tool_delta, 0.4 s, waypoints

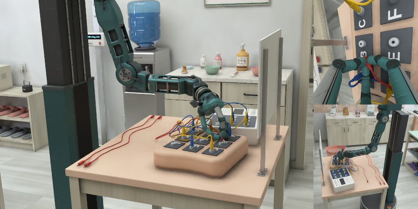R 209 465 1380, 27 80 -54, -25 60 76, 6, tips 0 -8 150, 11 6 151, -12 7 151. Base. Camera 552, -1 24 97, 100 4 0

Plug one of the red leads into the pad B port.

R499486482500500500494t500503498i490494494m511493494 B500500500
